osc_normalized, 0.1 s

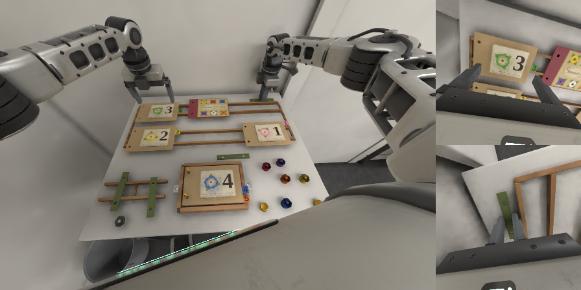R 574 -372 792, 0 0 -100, -97 25 0, 17. L 603 68 862, 8 -2 -100, -24 -97 0, 110. Base. Head -17 55. Camera 108 -21 1205, 55 -17 -82, -29 -96 0

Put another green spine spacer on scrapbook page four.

[0.000, 0.000, 0.062, 0.000, 0.000, 0.000, 0.83, 0.000, 0.000, 0.000, 0.000, 0.000, 0.000, -1.00, 0.000, 0.000, 0.000, 0.000, 0.000]
